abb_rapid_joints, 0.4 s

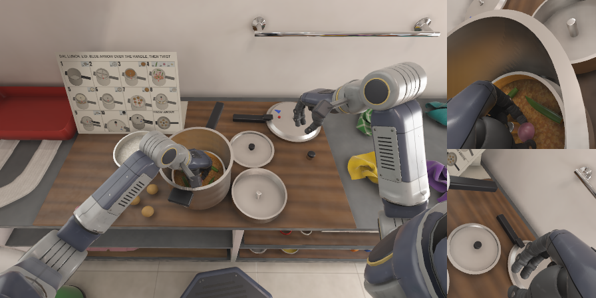R joints 62 44 -48 114 48 -99 0, 457 -284 254, 0 0 -100, 97 26 0, 15, tips 15 31 125, 24 62 125, 6 62 126, -10 41 66, -21 39 60. L joints 30 36 -73 92 39 -75 -9, 438 19 67, -10 15 -98, -54 82 18, 12, tips 15 -27 124, 16 -64 126, 6 -44 64, -10 -42 58, -22 -41 52. Torso joints 642. Base. Head -9 54. Camera 105 -12 693, 57 -9 -82, -15 -99 0
T_ROB_R: MoveAbsJ [61.9,44.2,-47.8,114.0,47.7,-98.9,0.1], vmax, fine, tool0;
T_ROB_R: g_MoveTo 15.5;
T_ROB_R: Set_thumb [14.8,31.3,124.7];
T_ROB_R: Set_index [23.6,61.6,125.3];
T_ROB_R: Set_middle [5.7,62.0,125.6];
T_ROB_R: Set_ring [-9.9,40.6,65.9];
T_ROB_R: Set_little [-21.0,39.0,59.6];
T_ROB_L: MoveAbsJ [30.2,36.1,-73.5,92.3,39.1,-74.9,-8.9], vmax, fine, tool0;
T_ROB_L: g_MoveTo 12.2;
T_ROB_L: Set_thumb [14.9,-27.2,124.3];
T_ROB_L: Set_index [15.6,-64.3,125.9];
T_ROB_L: Set_middle [6.3,-44.4,64.2];
T_ROB_L: Set_ring [-10.3,-41.7,57.5];
T_ROB_L: Set_little [-21.8,-41.4,52.1];
Set_torso [641.9];
Set_base [0.0,0.0,0.0];
Set_head [-8.5,54.5];

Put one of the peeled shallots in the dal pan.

T_ROB_R: g_MoveTo 15.4;
T_ROB_R: Set_thumb [14.9,31.1,124.7];
T_ROB_R: Set_middle [5.7,61.3,125.6];
T_ROB_R: Set_ring [-10.0,40.6,65.1];
T_ROB_R: Set_little [-21.5,39.3,59.3];
T_ROB_L: MoveAbsJ [30.0,36.2,-73.5,92.0,39.4,-74.8,-9.3], vmax, fine, tool0;
T_ROB_L: g_MoveTo 18.1;
T_ROB_L: Set_thumb [14.8,-23.1,124.6];
T_ROB_L: Set_index [15.4,-68.5,126.0];
T_ROB_L: Set_middle [6.3,-44.5,64.2];
T_ROB_L: Set_ring [-10.5,-41.9,57.4];
T_ROB_L: Set_little [-21.4,-41.4,52.0];
Set_head [-8.3,54.5];
